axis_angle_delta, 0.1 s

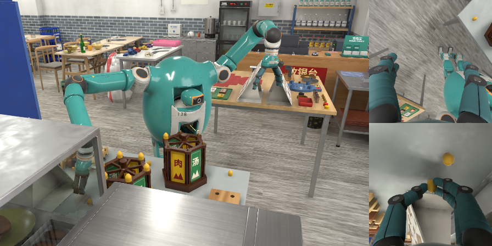R 388 -588 47, -10 -19 -98, 90 -43 -1, 10, tips 0 -13 144, 12 13 146, -12 14 146. L 340 328 370, 0 0 -100, 0 -100 0, 126, tips 0 75 145, 12 -74 147, -12 -74 147. Base. Camera 1453 -594 756, -85 36 -39, 39 92 0

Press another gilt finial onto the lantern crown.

right position: 0.0 0.0 0.2; rotation: -0.09 0.91 -0.40 0.1; gripper: 0.0; thumb: 0.0 2.2 -1.2; index: 0.0 -1.7 -0.7; middle: 0.0 -1.9 -0.8
left position: 0.0 0.0 0.0
base: 0.0 0.0 0.0
